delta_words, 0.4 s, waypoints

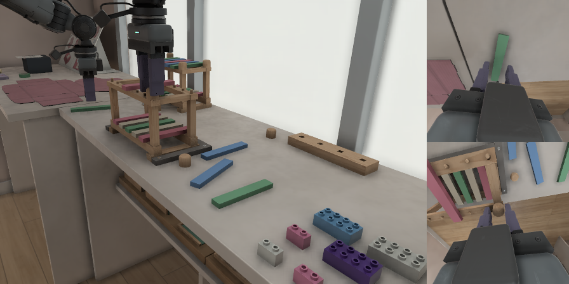R -122 148 677, 0 100 0, 61 0 -79, 32. L -388 261 1051, 0 100 0, 39 0 -92, 38. Base. Camera 308, 1 36 93, 100 -2 0

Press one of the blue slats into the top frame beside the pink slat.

R right 35 up 44 near 18 ccw 4 open 6 L right 1 B500500500
